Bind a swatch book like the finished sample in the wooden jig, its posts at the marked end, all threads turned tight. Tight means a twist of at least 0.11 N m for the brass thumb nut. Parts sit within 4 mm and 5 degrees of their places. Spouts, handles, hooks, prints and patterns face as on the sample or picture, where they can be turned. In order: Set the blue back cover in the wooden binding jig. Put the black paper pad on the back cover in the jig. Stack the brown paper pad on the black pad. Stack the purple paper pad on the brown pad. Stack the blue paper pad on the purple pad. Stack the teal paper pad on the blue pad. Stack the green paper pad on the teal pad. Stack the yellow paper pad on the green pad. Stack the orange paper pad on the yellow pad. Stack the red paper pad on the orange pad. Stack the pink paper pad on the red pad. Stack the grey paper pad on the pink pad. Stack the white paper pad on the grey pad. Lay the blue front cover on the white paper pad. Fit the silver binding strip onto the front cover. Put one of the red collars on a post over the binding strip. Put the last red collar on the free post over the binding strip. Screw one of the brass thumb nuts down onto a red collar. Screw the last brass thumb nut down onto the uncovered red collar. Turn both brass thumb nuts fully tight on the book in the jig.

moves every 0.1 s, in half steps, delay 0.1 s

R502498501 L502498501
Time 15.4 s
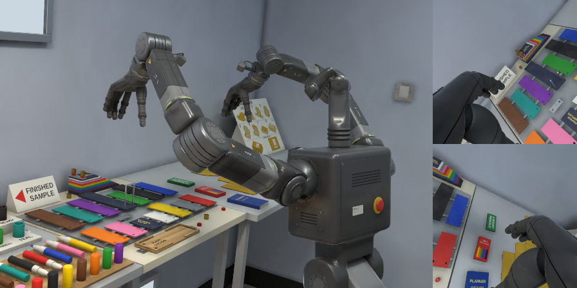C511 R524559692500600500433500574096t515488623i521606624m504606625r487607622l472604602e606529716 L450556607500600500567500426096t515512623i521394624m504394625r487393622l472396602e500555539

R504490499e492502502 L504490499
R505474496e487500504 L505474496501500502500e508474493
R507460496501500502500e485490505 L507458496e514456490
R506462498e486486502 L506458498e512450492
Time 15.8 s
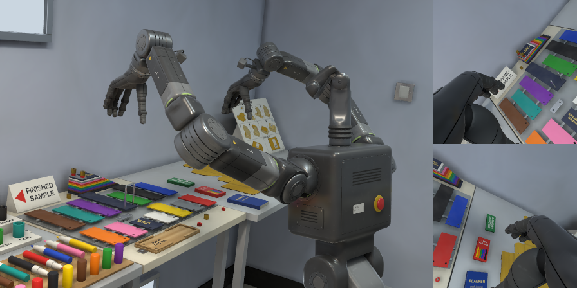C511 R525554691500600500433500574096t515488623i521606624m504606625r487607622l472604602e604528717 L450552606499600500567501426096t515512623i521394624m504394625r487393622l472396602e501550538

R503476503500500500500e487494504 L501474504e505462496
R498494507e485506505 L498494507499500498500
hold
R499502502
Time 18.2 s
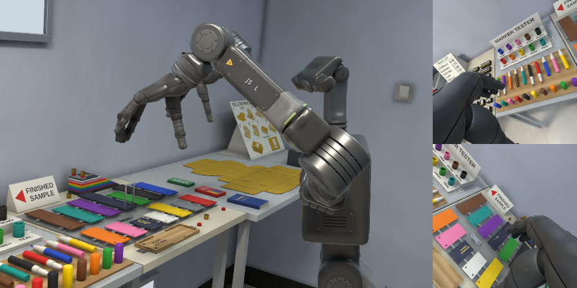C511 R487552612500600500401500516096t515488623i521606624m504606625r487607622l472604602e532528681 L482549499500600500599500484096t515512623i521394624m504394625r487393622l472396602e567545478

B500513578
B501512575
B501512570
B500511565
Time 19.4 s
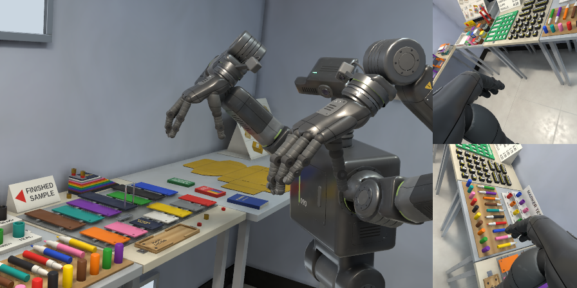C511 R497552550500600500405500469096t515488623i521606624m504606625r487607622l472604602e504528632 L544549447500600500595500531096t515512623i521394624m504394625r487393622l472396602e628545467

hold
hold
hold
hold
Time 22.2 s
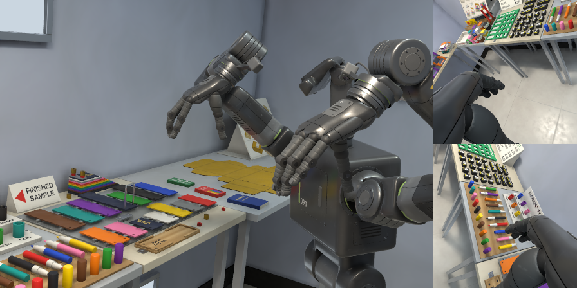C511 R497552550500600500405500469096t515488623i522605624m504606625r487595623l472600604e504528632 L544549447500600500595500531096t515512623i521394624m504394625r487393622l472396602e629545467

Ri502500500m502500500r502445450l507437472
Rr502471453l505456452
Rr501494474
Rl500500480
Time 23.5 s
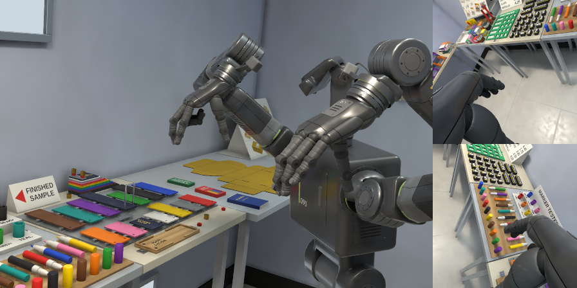C511 R500555547511599492406507466096t515488623i524605624m506606625r490540567l479539560e503530634 L544549447500600500595500531096t515512623i521394624m504394625r487393622l472396602e629545467

R533516477478494469500e491510513
R539514476475496463500e490512516
R546510475472498458500e488514517
R549504473470500452500e487516520
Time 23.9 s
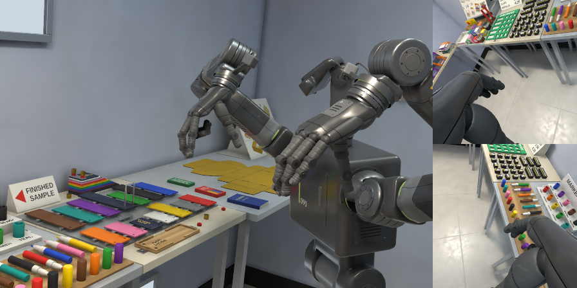C511 R508558541533592478411522460096t515488623i524605624m506606625r490540566l479539560e501532638 L544549447500600500595500531096t515512623i521394624m504394625r487393622l472396602e629545467

R550494475467502447500e487516524
R551486477466504441500e487518529
R548474476465508435500e486520527
R542464477465512428500e486522527
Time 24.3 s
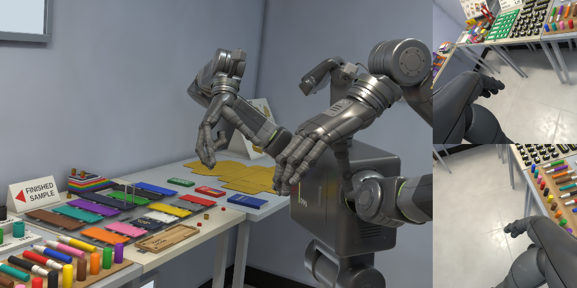C511 R520556534563565458423545454096t515488623i524605624m506606625r490540566l479539560e498536643 L544549447500600500595500531096t515512623i521394624m504394625r487393622l472396602e629545467

R530450480465518424500e486524531
R515442486465522419500e487526533
R497434490466526414500e488526535
R475430495466530410500e491524536
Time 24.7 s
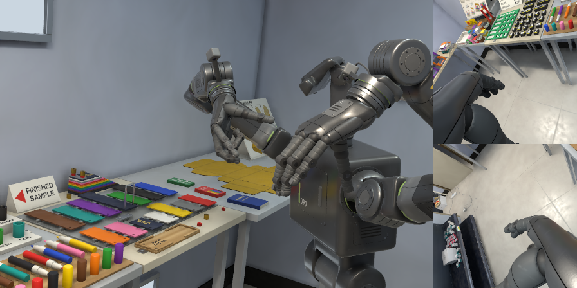C511 R526544529578513439448568448096t515488623i524605624m506606625r490540566l479539560e496540650 L544549447500600500595500531096t515512623i521394624m504394625r487393622l472396602e629545467

R449430501468534404500e490528538
R423438507469540401500e491530540
R399452517472544398500e492532538
R376470525474548397500e494530538
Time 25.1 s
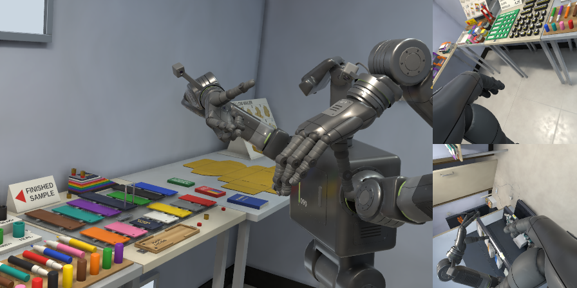C511 R513528528548453426485579441096t515488623i524605624m506606625r490540566l479539560e494546658 L544549447500600500595500531096t515512623i521394624m504394625r487393622l472396602e629545467

R358496537476550398500
R347524551478556397500e499526538
R340552568480560396500e500530540
R339580586483564397500e502530539
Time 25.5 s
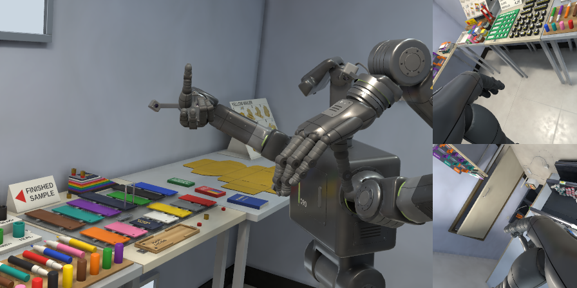C511 R481529537476432431516567428096t515488623i524605624m506606625r490540566l479539560e494552666 L544549447500600500595500531096t515512623i521394624m504394625r487393622l472396602e629545467

R338602611484570396500e506530544
R345606642483574397500e513524554
R356602665481574402500e516528559
R378582678476572411500e523524565 Le500498500
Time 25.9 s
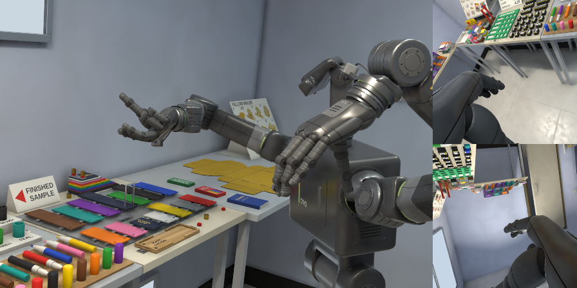C511 R446551562411469467517544412096t515488623i524605624m506606625r490540566l479539560e496558677 L544549447500600500595500531096t515512623i521394624m504394625r487393622l472396602e629545467

R403572684473568418500e526522565
R428564683471562423500e532520565
R454558674471556427500e535518563
R481556661470550430500e535520557
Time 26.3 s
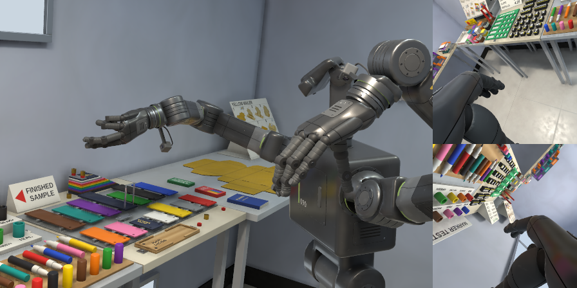C511 R427568600403523512493523403096t515488623i524605624m506606625r490540566l479539560e502563690 L544549447500600500595500531096t515512623i521394624m504394625r487393622l472396602e629545467

R503556646471546432500
R519552629470542435500
R532540614470536439500
R541536600470532444500
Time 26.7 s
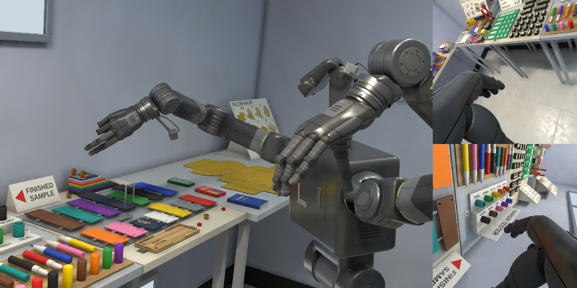C511 R429581629432567529471511405096t515488623i524605624m506606625r490540566l479539560e510567701 L544549447500600500595500531096t515512623i521394624m504394625r487393622l472396602e629546467

R547528586472526447500
R552522573472522452500
R551514562474518457500
R549508554476516461500
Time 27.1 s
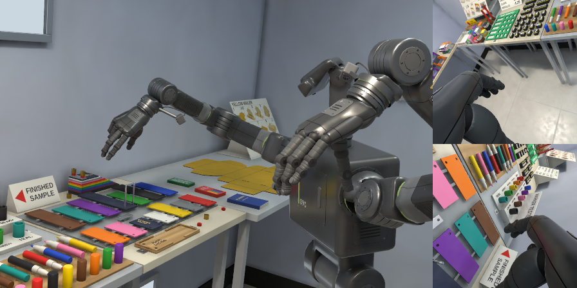C511 R440588646465591522457505410096t515488623i524605624m506606625r490540566l479539560e518570708 L544549448500600500595500531096t515512623i521394624m504394625r487393622l472396602e629546467

R546500544479512466500
R543498537479510470500
R538496532481508476500
R531494527486506480500
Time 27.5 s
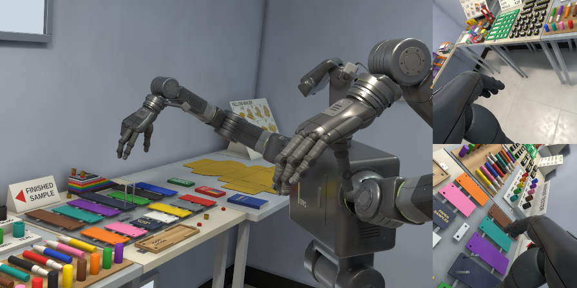C511 R450589654488599509451502413096t515488623i524605624m506606625r490540566l479539560e524572712 L544549448500600500595500531096t515512623i521394624m504394625r487393622l472396602e629546467

R526494521489504483500
R521494514491502487500
R513496509494502492500
hold
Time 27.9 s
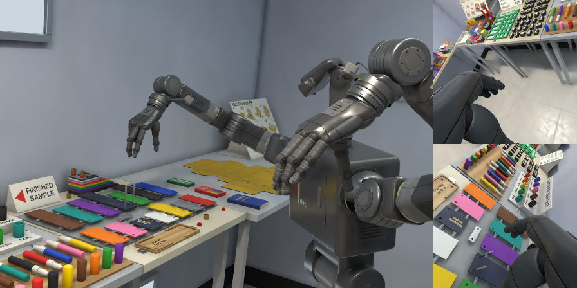C511 R456588658499600501449500414096t515488623i524605624m506606625r490540566l479539560e526573714 L544549448500600500595500531096t515512623i521394624m504394625r487393622l472396602e629546467

R503498501499500498500
hold
hold
hold
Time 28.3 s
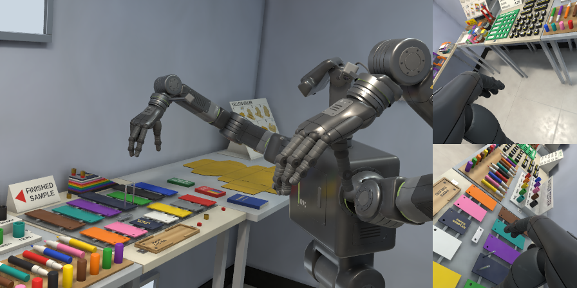C511 R456587658500600500448500414096t515488623i524605624m506606625r490540566l479539560e526573714 L544549448500600500595500531096t515512623i521394624m504394625r487393622l472396602e629546467

hold
R488512504t500502500i500496501m500498500
R474530506t500507501i500490501m500493500
R456554511t500511501i500486501m500488500
R444570512t500515501i500488500m500488500
